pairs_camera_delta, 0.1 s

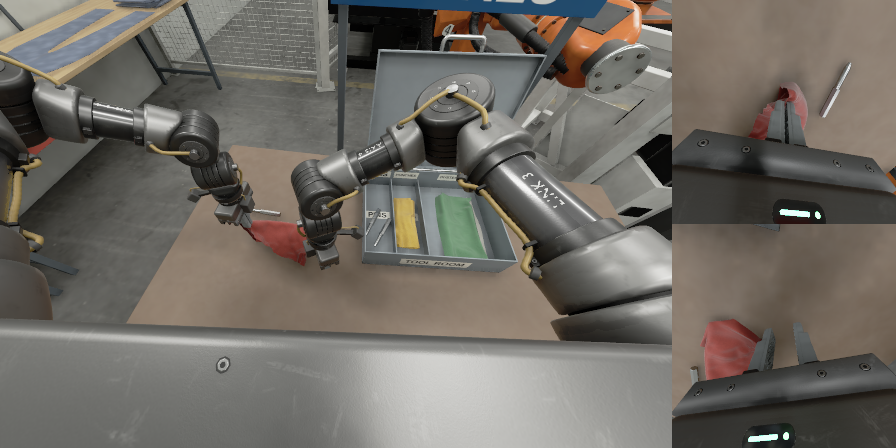R -33 99 637, 0 53 85, 35 79 -50, 27. L -259 -5 669, 0 53 85, 15 -84 52, 2. Base. Head 2 58. Camera 1492, 0 -53 -85

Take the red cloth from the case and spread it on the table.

R: position x=-12 y=-1 z=+6 rotation rx=+0.5 ry=-5.0 rz=-8.1 | L: position x=+0 y=+0 z=+0 grip=-2 | head pan=+0.1 tilt=+0.0
